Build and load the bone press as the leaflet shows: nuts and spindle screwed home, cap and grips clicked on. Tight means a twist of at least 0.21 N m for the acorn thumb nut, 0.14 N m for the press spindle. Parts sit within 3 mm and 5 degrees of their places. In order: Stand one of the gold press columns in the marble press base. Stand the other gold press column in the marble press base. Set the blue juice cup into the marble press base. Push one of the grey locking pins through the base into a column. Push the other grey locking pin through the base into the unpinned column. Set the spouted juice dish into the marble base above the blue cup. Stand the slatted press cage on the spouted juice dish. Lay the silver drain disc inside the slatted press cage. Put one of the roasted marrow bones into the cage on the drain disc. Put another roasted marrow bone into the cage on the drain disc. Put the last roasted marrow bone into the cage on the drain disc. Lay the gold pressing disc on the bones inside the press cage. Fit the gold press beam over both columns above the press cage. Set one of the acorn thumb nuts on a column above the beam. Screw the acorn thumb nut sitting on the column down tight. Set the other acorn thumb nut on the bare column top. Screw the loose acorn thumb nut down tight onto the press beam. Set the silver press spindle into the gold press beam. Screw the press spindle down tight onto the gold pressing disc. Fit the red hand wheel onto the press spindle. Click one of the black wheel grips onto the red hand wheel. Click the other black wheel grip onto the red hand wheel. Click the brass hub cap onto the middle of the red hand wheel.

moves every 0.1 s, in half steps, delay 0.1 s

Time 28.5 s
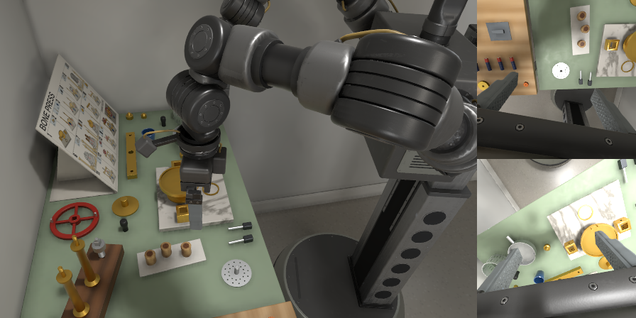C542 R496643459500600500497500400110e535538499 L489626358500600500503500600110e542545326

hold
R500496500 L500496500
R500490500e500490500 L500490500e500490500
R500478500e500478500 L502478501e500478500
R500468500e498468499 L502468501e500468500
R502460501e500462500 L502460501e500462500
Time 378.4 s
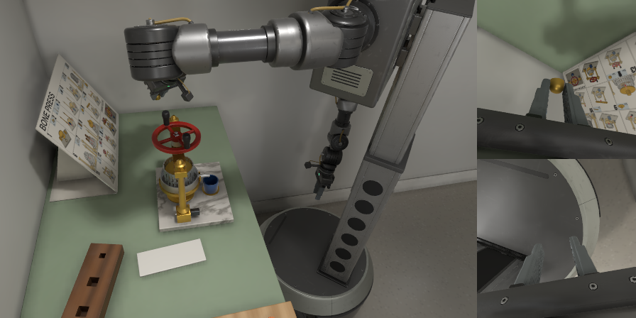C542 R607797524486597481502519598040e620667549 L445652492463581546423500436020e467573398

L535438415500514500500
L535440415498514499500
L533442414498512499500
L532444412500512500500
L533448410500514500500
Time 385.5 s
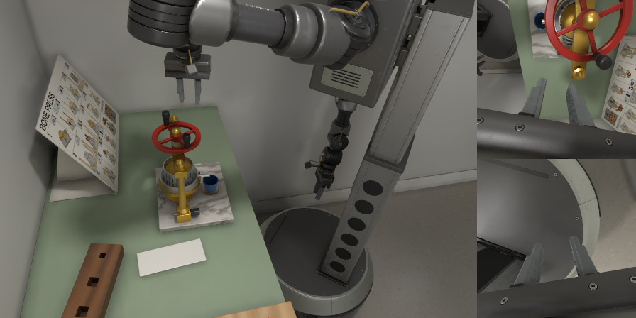C542 R607797524486597481502519598040e620668549 L477636456500600496400500509031e470546403

L550572537449538510500e478482749
L550574529449538513500e499530745
L552574523450538516500e525562741
L552572519453536518500e561566737
L550568515459532519500e593564720
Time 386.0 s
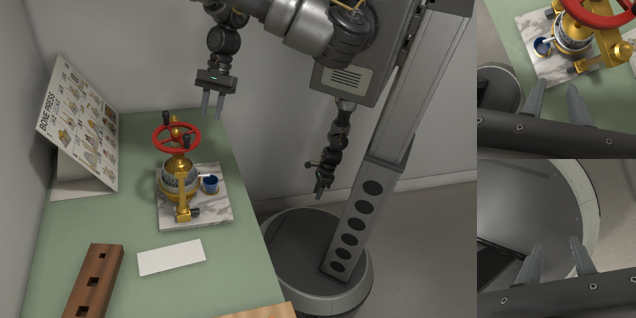C542 R607797524486597481502519598040e620668549 L490656464479586454409500542031e473553468

L540552511473524516500e582560651
Re501500503 L529536507485514509500e554552584
L513520501493506503500
hold
hold
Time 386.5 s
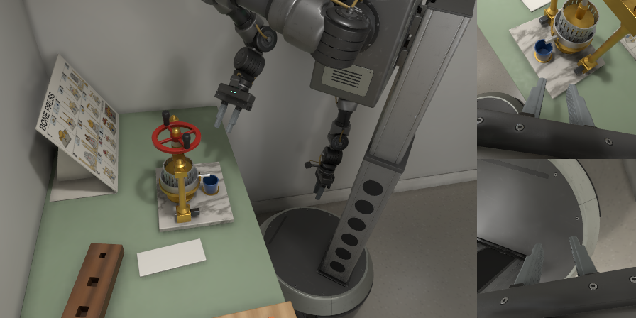C542 R607797524486597481502519598040e620667549 L497664465466577445415500553031e485564491

hold
hold
hold
L481498512504510498500
L459500524508522495504
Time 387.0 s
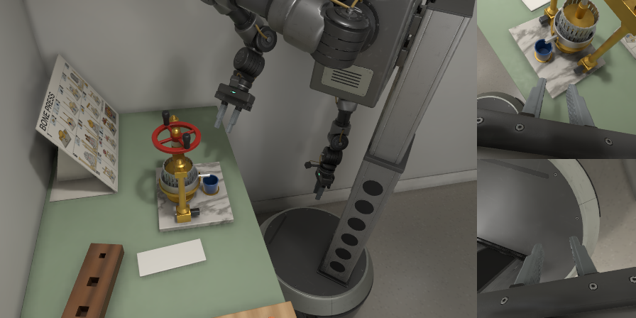C542 R608797524486597481502519598040e620668549 L495664466465578447417500555031e485563490

L440518528511538493500
L426540524515552488500
L427558499515558484500
L437566472515560481500e426542382
L460564451513558480500e419560340
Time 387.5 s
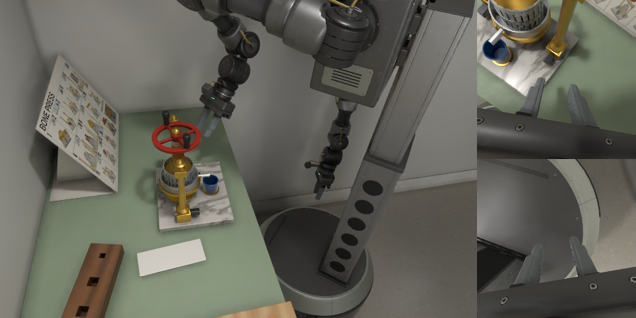C542 R607797524486597481502519598040e620668549 L478675468458587474449501586035e473567473

L478558441512554481500e430574304
L492544445509540486500e456566323
Re499500497 L496530457504526493500e481550370
L498516480502514497500e495526429
Le498508473
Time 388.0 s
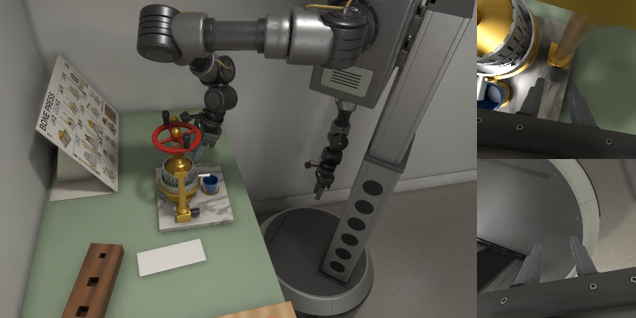C542 R607797524486597481502519598040e620667549 L475685457463592492479499598035e462581436

L502500501500500500500
hold
hold
hold
hold
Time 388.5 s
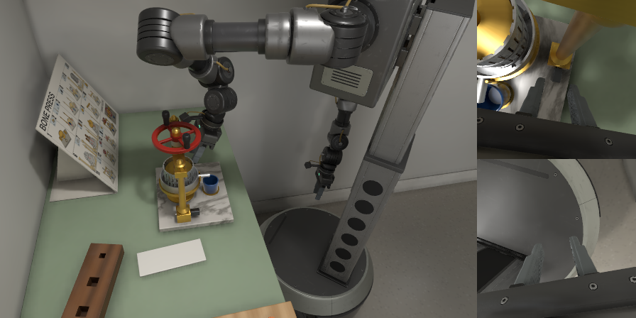C542 R607797524486597481502519598040e620668549 L475685457463592493479499598035e462581435

L497514498e501524477
L490528496499500497500e504538460
L487536494e503536462
L484536495e505536465
L488532497e508536469
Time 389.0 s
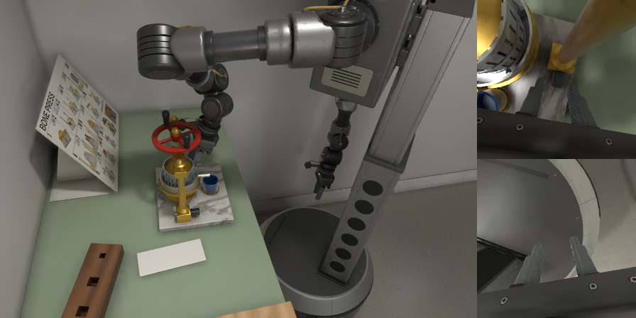C542 R607797524486597481502519598040e620668549 L472692456464593492479500598035e463589428

L490524496e507528474
Le505516484
L498504499
hold
L500500500500500500464
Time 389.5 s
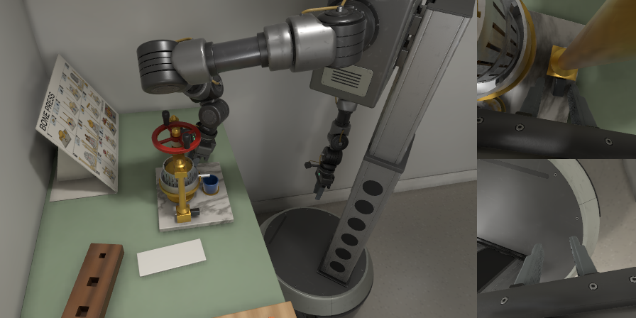C542 R607797524486597481502519598040e620667549 L471696455464593492479500598035e464593424

hold
hold
hold
hold
hold
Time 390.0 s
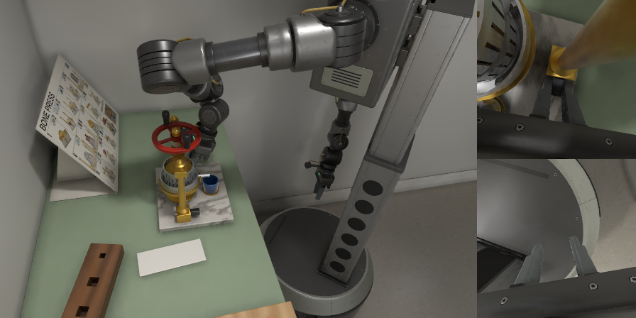C542 R607797524486597481502519598040e620667549 L471696455464593492479500598015e464593424

L500500500500500500513
hold
hold
hold
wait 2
L512478503
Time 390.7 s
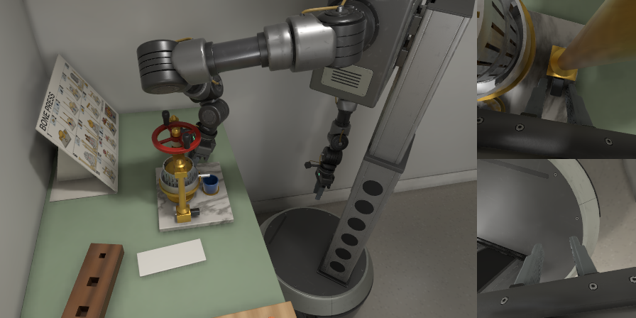C542 R607797524486597481502519598040e620667549 L471696455464593492479500598028e464593424

L527460505
L557460508
L586470507499500502508e502486624
L602478503499498502500e519484683
L600482499499492502500e549490711
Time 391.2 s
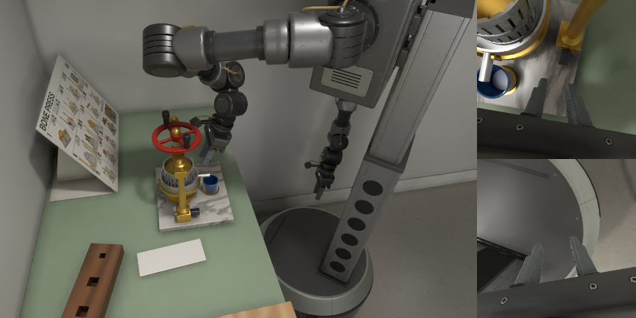C542 R607797524486597481502519598040e620667549 L488687457463593493479499598032e465588448

L590486493497468501500e570496693
L577488487497444501500e567500642
L559492485497428501500e544488580
L546496484497424501500e517478537
L536496487497424501500e500478504
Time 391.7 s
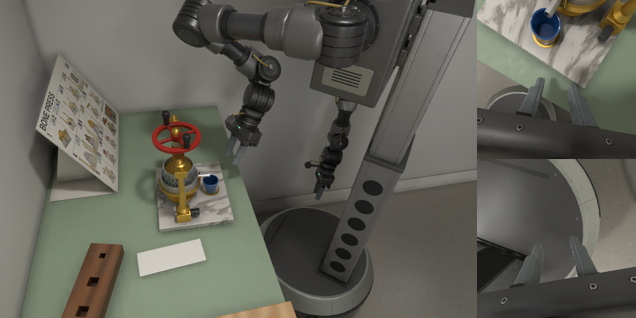C542 R607797524486597481502519598040e620667549 L507684454471592475435500576036e478586480

L538496489499424502500e483494478
L538494489500424500500
L539496487498426499500
L538496489498426499500
L537496486498426499500e469508433
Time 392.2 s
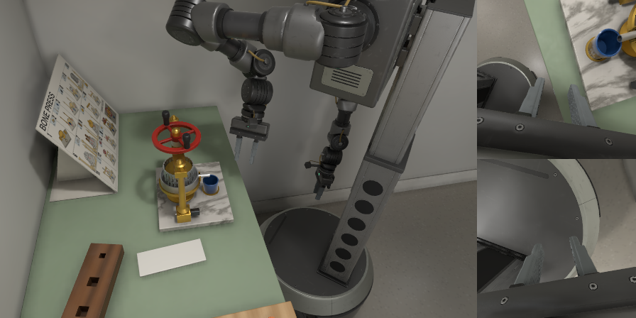C542 R607797524486597481502519598040e620667549 L517683451494592461401500516036e473584471

L536494485498424499500e467512418
L534494484498426499500e469510414
L532494483498426499500e471518399
L531494482498424499500e474520384
L524494480498426499500e478512377
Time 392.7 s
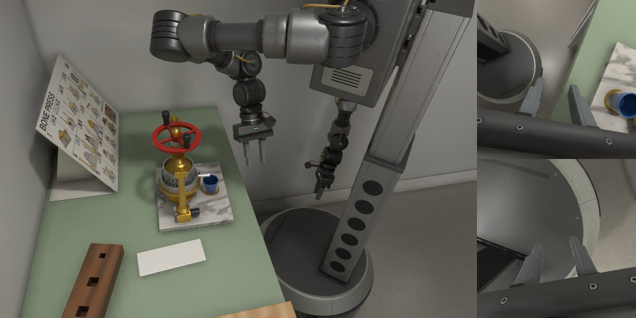C542 R608797524486597481502519598040e620667549 L525682447519591463411500454036e466587453

L518496478498426499500e487508371
L515496476499424497500
L511494476501426498500e511508348
L503496476500426500500e523506347
L495498478498426499500
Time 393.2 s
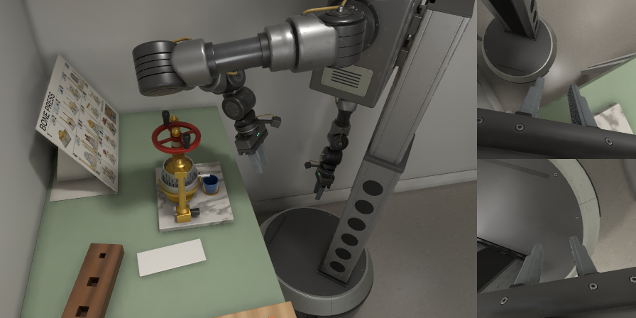C542 R607797524486597481502519598040e620667549 L529680440540591487469500405036e466590408

L490498479499426497500
L487498480501426498500
L481498481501426498500
L478498482501426498500
L477498483501426498500
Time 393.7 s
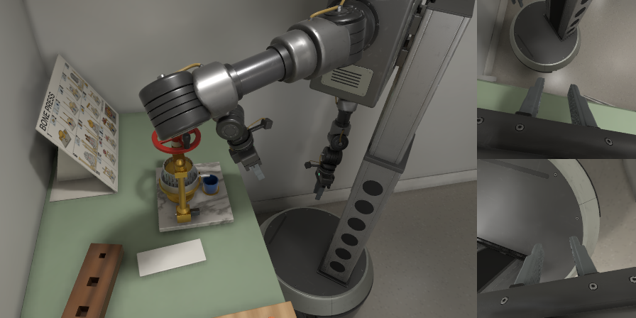C542 R607797524486597481502519598040e620667548 L525680435541590516537500407036e481586373

L475500484501426498500
L473500483502426501500
L471500482502426501500
L470500484503426499500
L467500484503424499500
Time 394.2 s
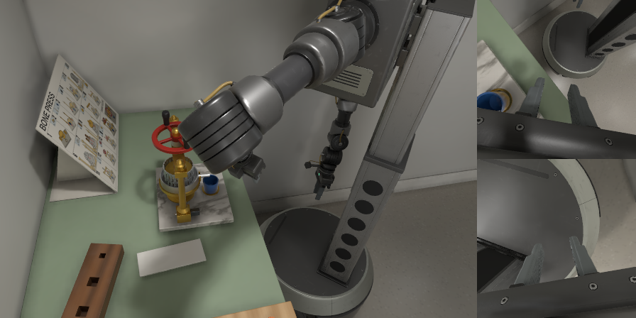C542 R607797524486597481502519598040e620667548 L517680431521589540588500453036e501581352

L466502483503424499500
L467502481503426499500
L465502480502426501500
L465502480502424501500
L465502480502424501500
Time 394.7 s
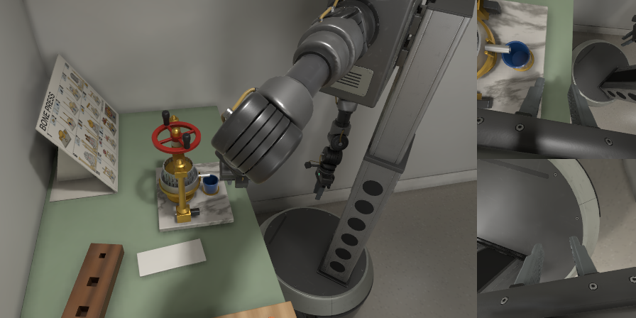C542 R607797524486597481502519598040e620667548 L508680425490588546598500521036e512577346

L465502480502426501500
L465502480502426501500
L466504479502426501500
L467504477501426503500
L467506477501426503500e470550526
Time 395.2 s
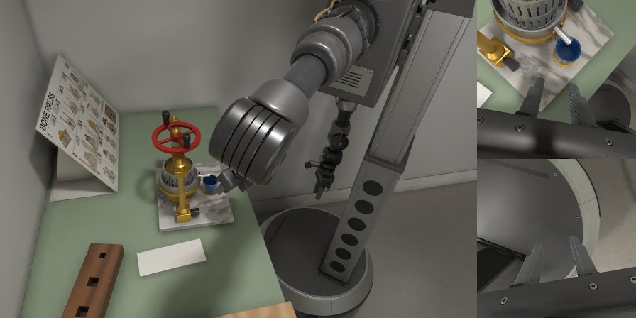C542 R607797524486597481502519598040e620667548 L500681420464588532567500575036e509579347

L466506479501424503500e471564527
L469506478501426503500
L475506484501444503500
L483506489499464502500
L483504494499474502500e500550519
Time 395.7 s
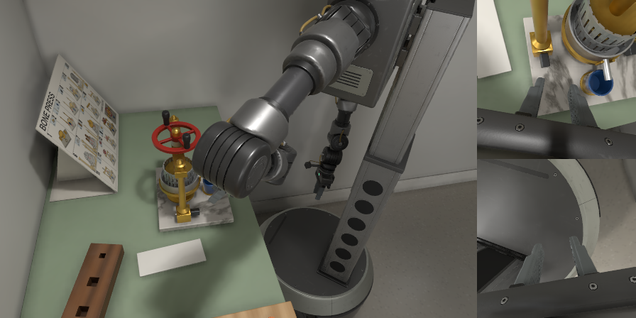C542 R607797524486597481502519598040e620667549 L492683414451587505510500600036e502597355

L484504495499476502500e513562517
L489504495499478502500e530572509
L492506495500484500500e544562502
L489508491499486502500e526536500
L485510490499488502500e501514510
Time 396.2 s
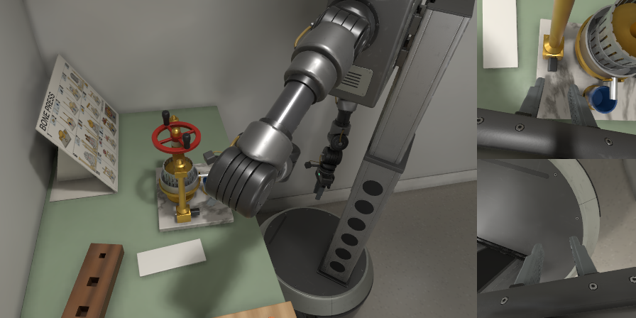C542 R607797524486597481502519598040e620667549 L490684412451587495491500600036e509611357

L485512498501488503500e468496520
L487512499502488501500e446480530
L487504494499490502500e451476526
hold
hold
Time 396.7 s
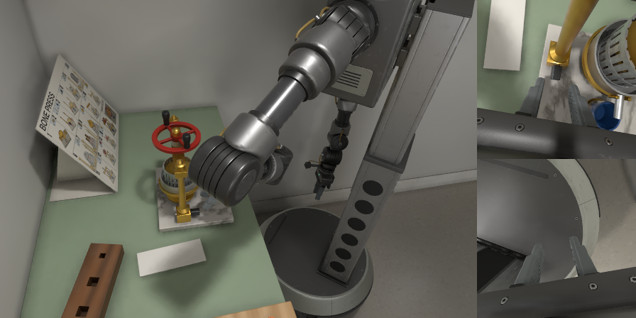C542 R607797524486597481502519598040e620667548 L487686411450586491482500598036e500608362

L501500498
hold
hold
hold
hold
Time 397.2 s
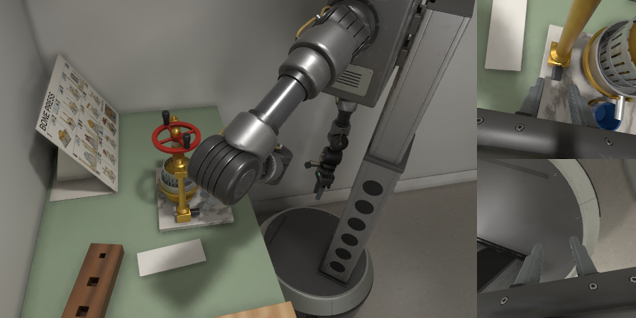C542 R607797524486597481502519598040e620667548 L487686411450586491482500598036e500608362

hold
Le491494504
Le481484507
Le476476508
Le476472508
Le480472506
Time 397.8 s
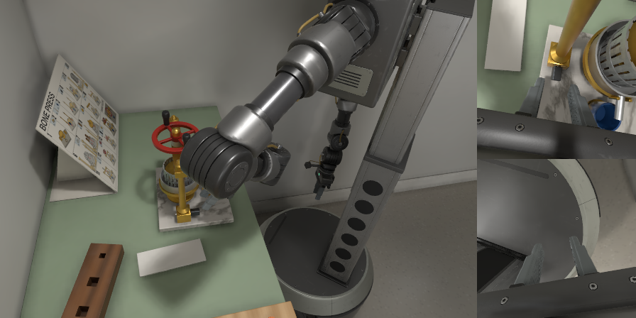C542 R607797524486597481502519598040e620667549 L487686411450586491482500598036e495603364

Le482474503
Le486470500
Le487472499
Le489474498
Le490474496
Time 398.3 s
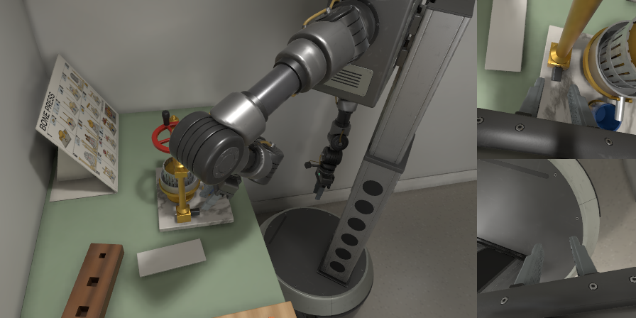C542 R607797524486597481502519598040e620667548 L486686411450586491482500598036e492596364

Le495476492
Le499480490
Le501482491
Le500482493
Re500500507 Le502482494
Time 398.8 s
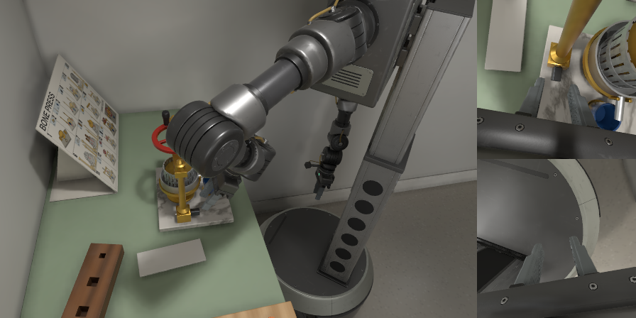C542 R607797524486597481502519598040e620667548 L487686411450586491482500598036e491591363

Le499482494
Le497482498
Le494482501
Le494482501
L502500501e496482500
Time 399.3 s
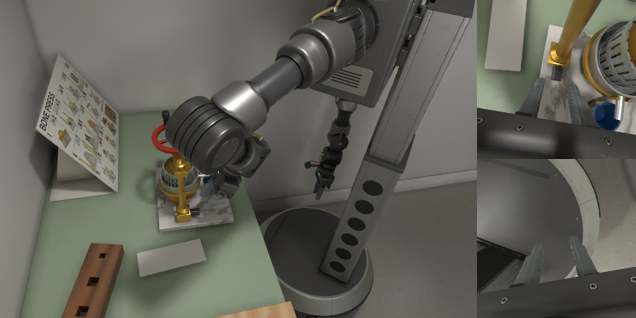C542 R607797524486597481502519598040e620667549 L487686411450586491482500598036e491589362

Le496482500
Le497488501
hold
hold
L493514496500498500500e512514496
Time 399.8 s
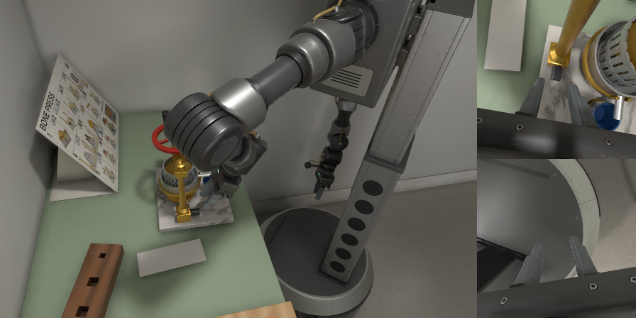C542 R607797524486597481502519598040e620667549 L487686411450586491482500598036e491588362

L484526495500496500500e516522489
L481530493499496497500e514520490
Re500500500 L478530493e507514497
L480528494e502514501
L486524496499498497500e500514504
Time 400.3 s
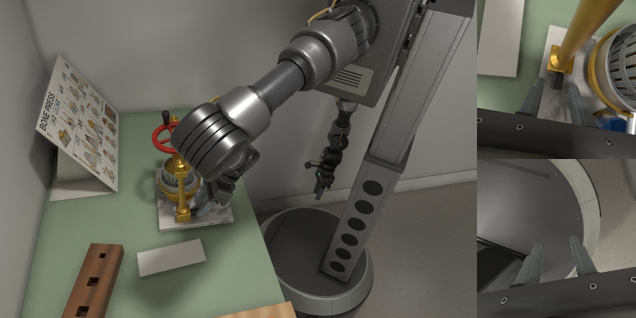C542 R608797524486597481502519598040e620667549 L482693409451587490480500598036e493592361

L494516498e497506501
Le498502499
L501500498
L500498500500500500464
hold
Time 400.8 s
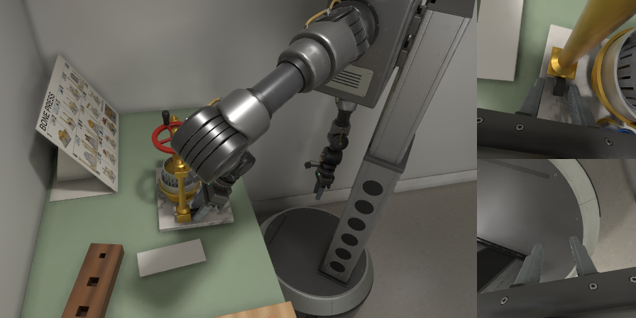C542 R607797524486597481502519598040e620668550 L481695409451587490479500598036e493593361

hold
hold
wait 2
L500500500500500500513
hold
hold
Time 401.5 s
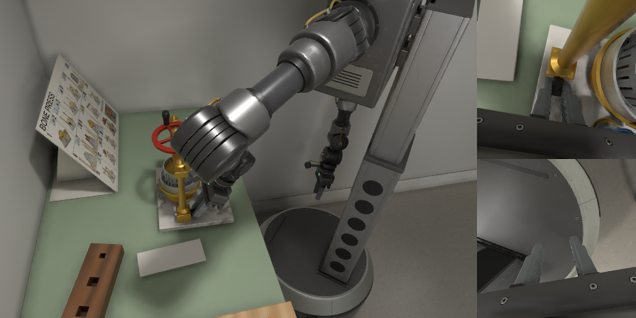C542 R607797524486597481502519598040e620668550 L481695409451587490479500598015e493593361

hold
hold
hold
L511484502
L522468499499500502532
L525464476
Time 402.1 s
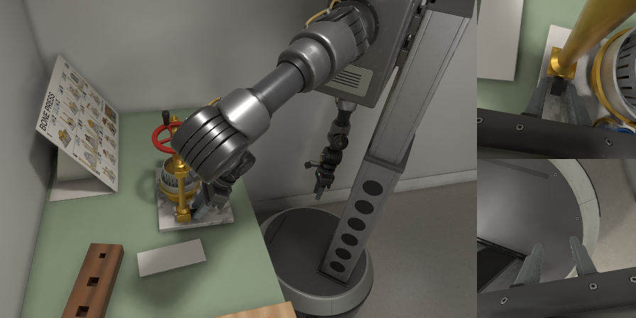C542 R607797524486597481502519598040e620668550 L482693409451587490479500598028e494592360

L520468449500500500500
L514472426
L506476416
L503480417
L505482425
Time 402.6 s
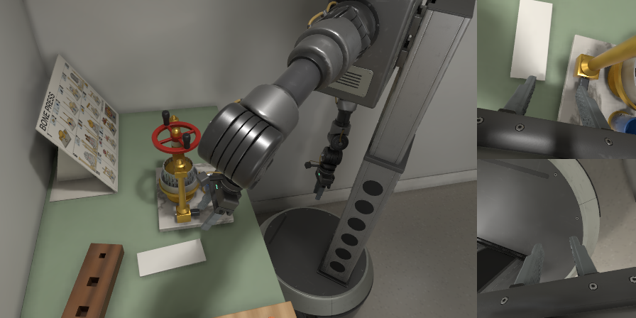C542 R608797524486597481502519598040e620668550 L486685393451587490479500598060e510579347

L505486439
L503490457
L502496478
hold
hold
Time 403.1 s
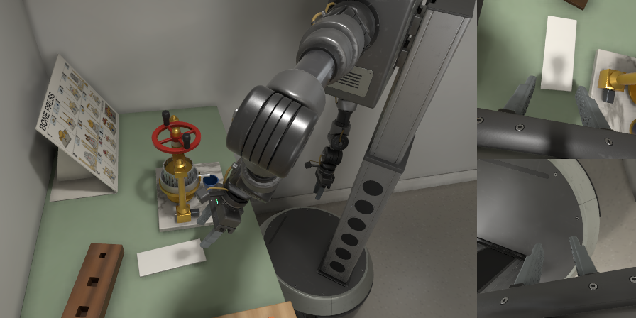C542 R607797524486597481502519598040e620668550 L488683381451587490479500598060e515572344

hold
hold
hold
hold
hold
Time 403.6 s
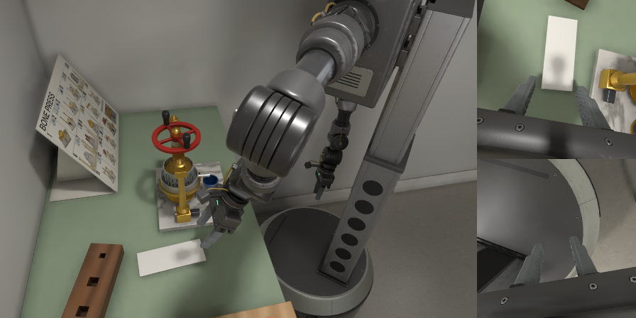C542 R607797524486597481502519598040e620668550 L488683381451587490479500598060e515572344

hold
hold
hold
hold
hold
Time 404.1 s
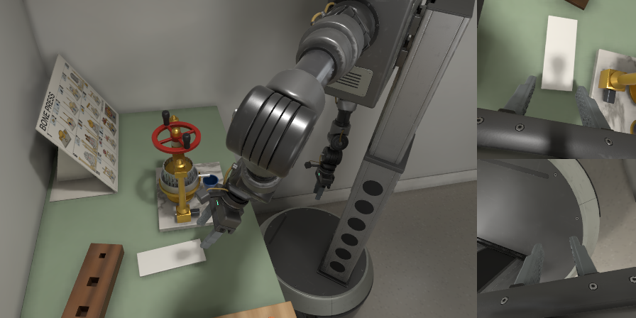C542 R607797524486597481502519598040e620668550 L488683381451587490479500598060e515572344

done
